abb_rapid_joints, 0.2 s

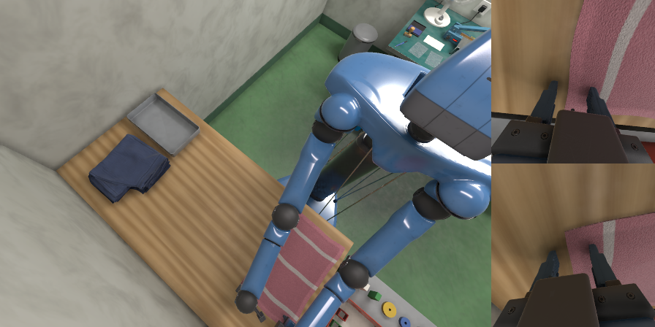R joints -13 65 19 5 -87 103, 707 -48 20, -6 7 -100, -100 0 6, 51. L joints -6 58 35 1 -96 -84, 710 146 20, -6 0 -100, -100 0 6, 50. Torso joints 562. Base. Camera 656 -215 1178, -32 -18 -93, -64 77 8
T_ROB_R: MoveAbsJ [-13.5,65.4,19.4,4.5,-87.4,103.5], vmax, fine, tool0;
T_ROB_R: g_MoveTo 51.5;
T_ROB_L: MoveAbsJ [-6.1,58.1,34.6,0.6,-96.1,-83.6], vmax, fine, tool0;
T_ROB_L: g_MoveTo 49.8;
Set_torso [561.8];
Set_base [0.0,0.0,0.0];

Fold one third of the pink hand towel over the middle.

T_ROB_R: MoveAbsJ [-13.5,65.3,19.6,4.5,-87.5,103.5], vmax, fine, tool0;
T_ROB_L: MoveAbsJ [-6.0,58.6,33.8,0.6,-95.8,-83.7], vmax, fine, tool0;
Set_base [0.0,0.2,0.0];
